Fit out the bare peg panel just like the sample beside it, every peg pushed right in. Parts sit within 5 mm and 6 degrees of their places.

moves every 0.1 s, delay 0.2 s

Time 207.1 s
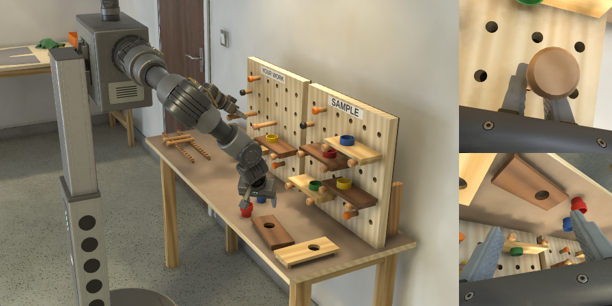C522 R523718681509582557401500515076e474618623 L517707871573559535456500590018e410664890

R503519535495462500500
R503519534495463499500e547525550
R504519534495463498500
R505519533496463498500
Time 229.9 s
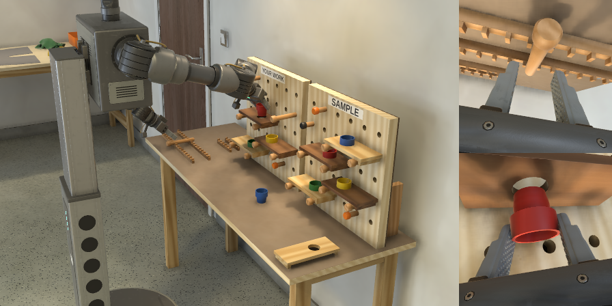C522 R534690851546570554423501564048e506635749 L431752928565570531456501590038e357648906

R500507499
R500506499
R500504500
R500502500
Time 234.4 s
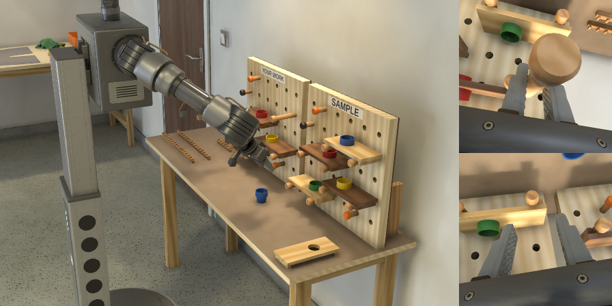C522 R535722754552576538440501580045e503645664 L487704858564570531457501590018e389677884

R522525440499505502500 L546477452e563507460
R523526438499505502500 L548477452e564499461
R523525438499505501500 L551479462500500500500e560492465
R522525437499505501500 L556481475
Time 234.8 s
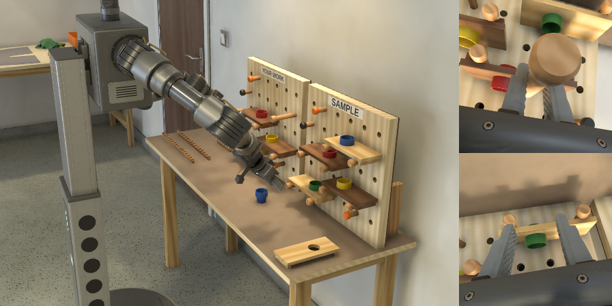C522 R543732730552578534446501584045e497642652 L504695840564570531456500590018e411682867

R521524438499505501500 L556486491
R521525438499505502500 L550491503
R520524441500505502500 L539496510
R516521446500505502500e495502496 L529498512
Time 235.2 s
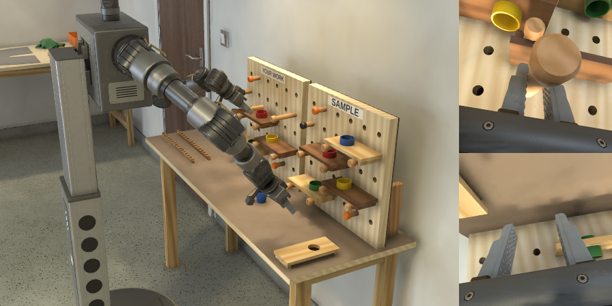C522 R552742705553580529451500587045e492641645 L525689834564570532456500590018e431675858

R511516457499504501500 L517499509
R507510469499503500500 L507499505
R503506483
R501502492
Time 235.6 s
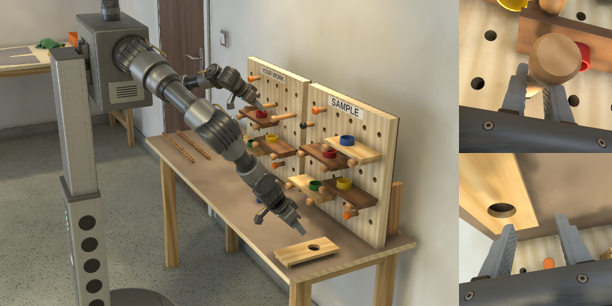C522 R557749687553581526456500590045e490643644 L534688837564570531456500590018e436671859

hold
hold
R500500501
L500500501
L501500501
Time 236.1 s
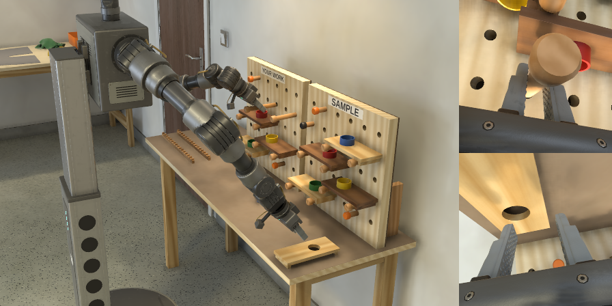C522 R557750685553581526457500590045e489643644 L534688837564570531456500590018e436671859

L503500502
L504500502
L505499502
L505499502
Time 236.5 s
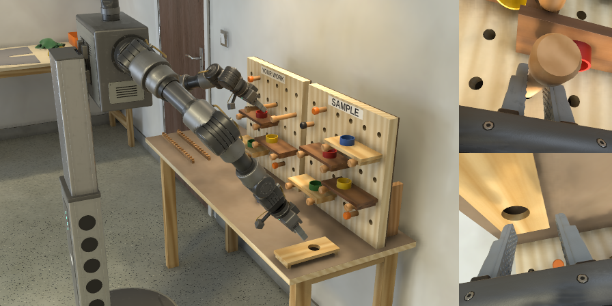C522 R557750685553581526457500590045e490643644 L535688838564570531456500590018e436670859

L504499502
hold
hold
hold
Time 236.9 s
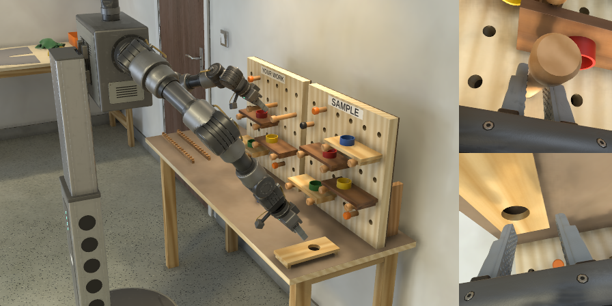C522 R557750685553581526457500590045e490643644 L536688838564570531456500590018e437669859

R503505502 L503500502
R507512504 L508500504
R511519508500500501500 L512500506
R514522508 L513501506
R513522509 L511500506
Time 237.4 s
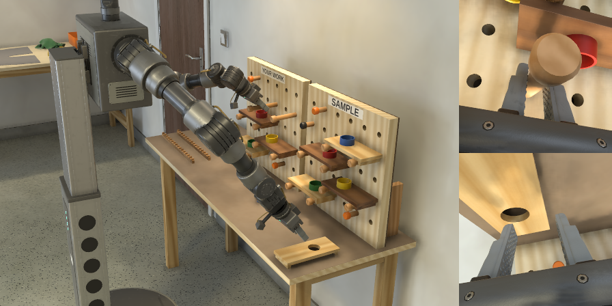C522 R559753686553581526457500590045e491647648 L538688839564570531456500590018e439668859

R512520507 L509500505
R510516505 L505500504
R509513504500500500460
R506508503500500500460
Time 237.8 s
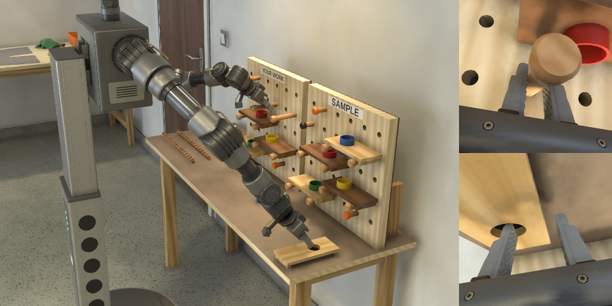C522 R564761689553581526457500590045e493655658 L542688841564570531456500590018e441665859

R503504502500500500460 L501501501500500500516
R501501500499500499466
R500500500 L501500500
R500500500500500500500
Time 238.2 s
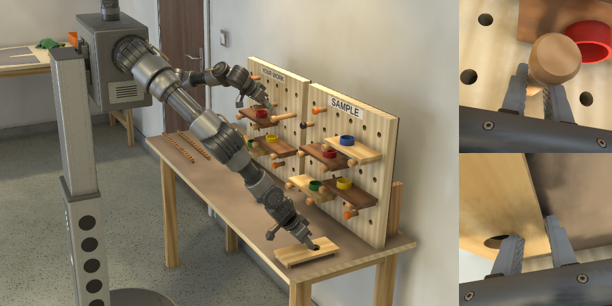C522 R566764690552581526456499590023e493657661 L542688841565570531457500590020e441665859

hold
hold
L499500500
hold
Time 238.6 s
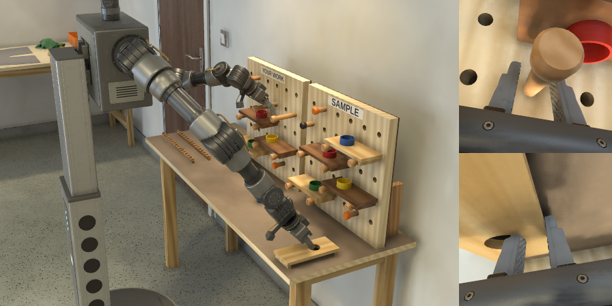C522 R566764690553581526456500590023e493657661 L543688841564570531457500590034e441665859

R500499500 L499499500
R500491500 L495494498
R498480501 L488487495
R493468506500498500500e504471476 L479480494
R486460513500494500500 L472474496
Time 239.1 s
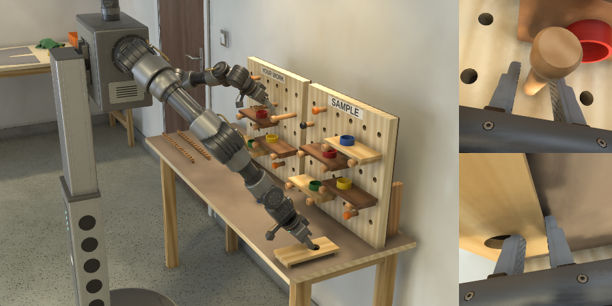C522 R567762690553581526457500590023e493654658 L542687841564570531457500590034e440667859

R474456525500489500500 L465472503
R463455535500485500500 L460474513
R455454542500483500500 L456484522e472530477
R453452545500481500500 L454496527
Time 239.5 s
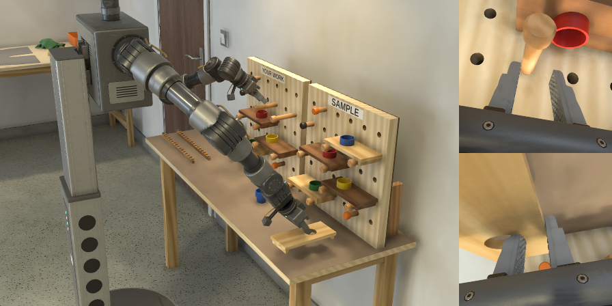C522 R559747697550581530448500586023e493641647 L530677840565570531457500590034e433676852

R453452547500480500500 L455511528
R455453547500481500500e501478491 L458522527
R457454550500481500500e506481498 L462528525
R459454553500480500500e510485505 L466527521
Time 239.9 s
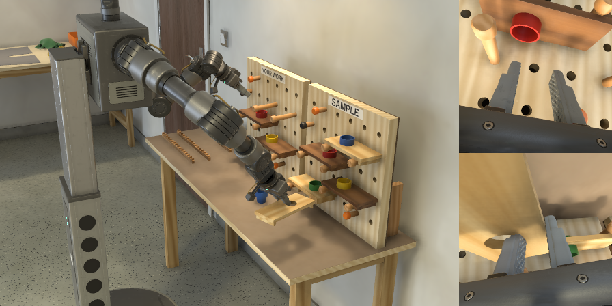C522 R541728714541581541429501570023e491631640 L513677850565570531457500590034e418687847

R463455555500480500500e515489512 L474518516
R466455557500480500500e521491521 L481511512
R469456559500480500500e528490530 L490505507
R473457561500481500500e533488540
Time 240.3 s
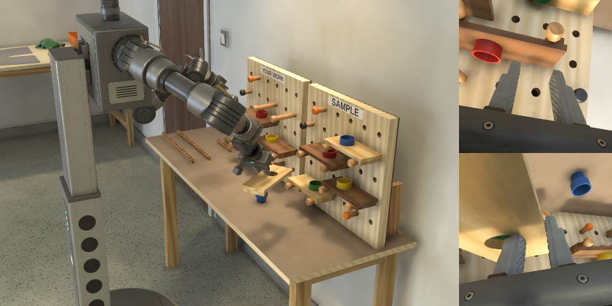C522 R526710735530581551413501549023e497626644 L500686858565570531457500590034e404692848

R476458564500481500500 L500500500
R479458566500481500500
R480459566500481500500
R481459565500481500500
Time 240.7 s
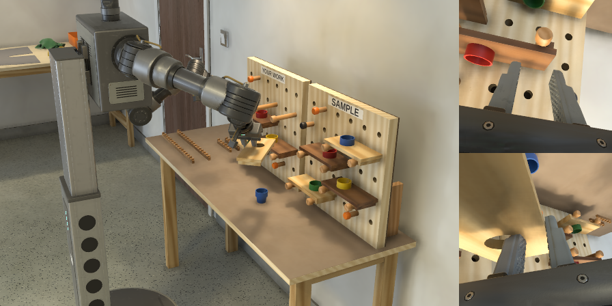C522 R515693759516581557403502525023e510621662 L499687859564570531457500590034e403693848

R481459564500481500500e524472566
R482460564500481499500
R490468562500481499500
R502477560500481499500
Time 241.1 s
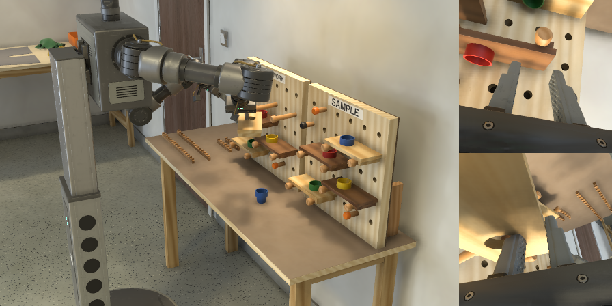C522 R508677785501581559400502499023e520611687 L499687859564570531456500590034e403693848

R519492556500482500500
R534504552501482500500
R542514545501484499500e497499554
R544517537501488499500e493498552 Le499500502
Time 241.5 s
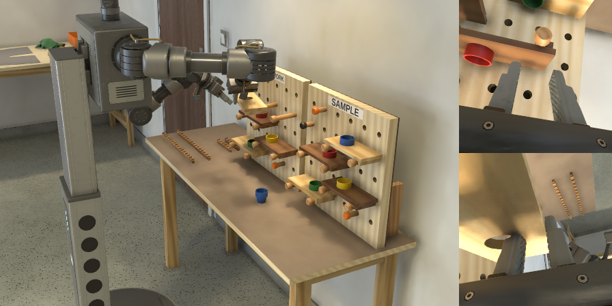C522 R510670808485581557404502473023e522608710 L498687859565570531456500590034e403693848

R540516529500492499500
R535514522500496499500
R529511515
R522509509500500499500
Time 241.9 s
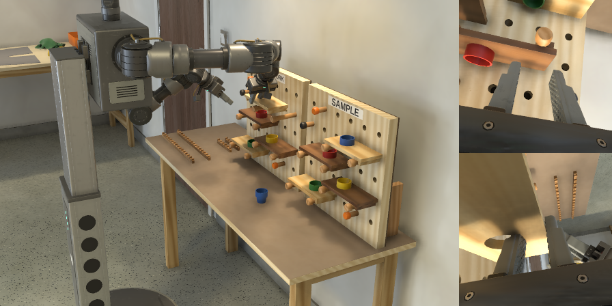C522 R526676823476581554410502457023e519607730 L499687859564570531457500590034e403693848

R513506504500500499500
hold
hold
hold
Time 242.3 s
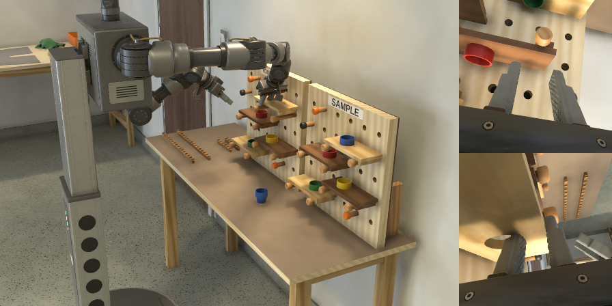C522 R534679826476581554410503456023e516608736 L499687859564570531457500590034e403693848

hold
hold
R501500500
R502501500
R503503501499501500500
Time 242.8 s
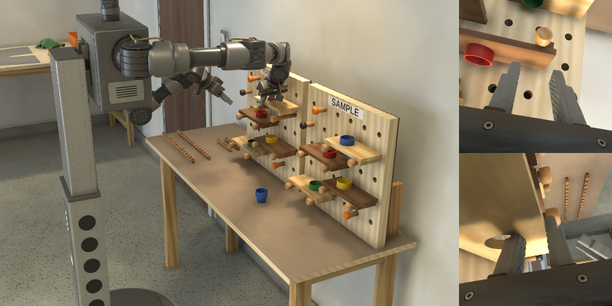C522 R534679826476581554410503456023e516608736 L499687859564570531457500590034e403693848

R502504501
R501505501
R501506500
R501506500
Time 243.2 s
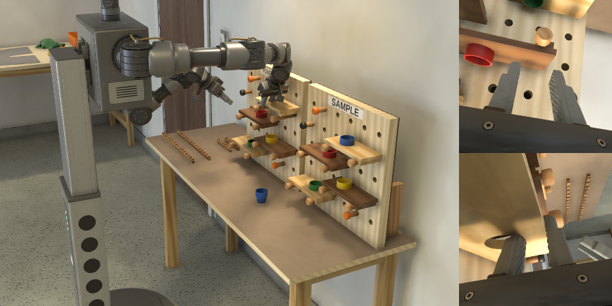C522 R535680827477581553410502457023e516609738 L499687859564570531456500590034e403693848

R501506500
R501506500
R501506500
R501506500
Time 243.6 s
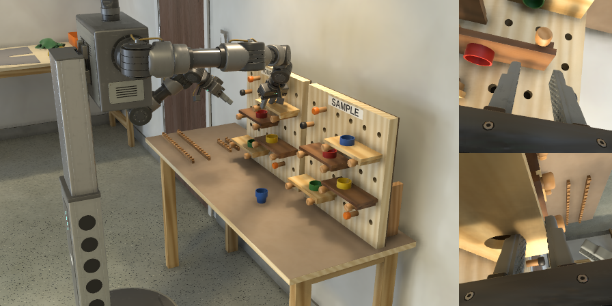C522 R535683827476581553410502457023e516611738 L499687859564570531457500590034e403693848

hold
hold
R500500500
hold
